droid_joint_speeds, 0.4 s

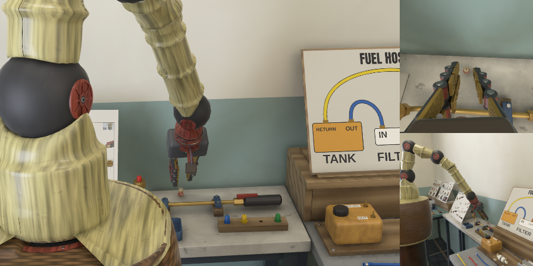R joints 23 12 89 47 85 18 -112, 666 -175 75, 57 10 -82, 16 -99 -1, 25. Torso joints 411. Camera -774 -200 748, 93 -1 -36, -2 -100 -1

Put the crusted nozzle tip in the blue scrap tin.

[-0.03, 0.24, -0.06, -0.13, 0.16, -0.02, -0.14, 0.81, 0.004]
